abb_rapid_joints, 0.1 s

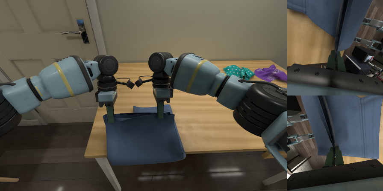R joints 111 9 -83 58 98 -107 -42, 540 -67 868, -41 -2 -91, 91 5 -41, 4. L joints 110 22 -85 72 102 -104 -34, 521 128 867, -42 -2 -91, -91 -6 42, 4. Torso joints 378. Base. Head 0 43. Camera 207 0 1286, 73 0 -68, 0 -100 0
T_ROB_R: MoveAbsJ [110.5,8.7,-83.2,57.7,97.8,-106.9,-42.0], vmax, fine, tool0;
T_ROB_R: g_MoveTo 4.2;
T_ROB_L: MoveAbsJ [110.4,21.6,-84.7,71.6,101.7,-104.3,-34.2], vmax, fine, tool0;
T_ROB_L: g_MoveTo 4.4;
Set_torso [378.2];
Set_base [0.0,0.0,0.0];
Set_head [0.0,43.0];

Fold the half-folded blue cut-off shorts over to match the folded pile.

T_ROB_R: MoveAbsJ [109.6,3.7,-84.1,46.0,97.5,-108.8,-48.5], vmax, fine, tool0;
T_ROB_R: g_MoveTo 0.0;
T_ROB_L: MoveAbsJ [108.9,18.7,-85.1,64.0,102.0,-105.8,-38.7], vmax, fine, tool0;
T_ROB_L: g_MoveTo 0.0;
Set_base [0.1,0.0,0.0];
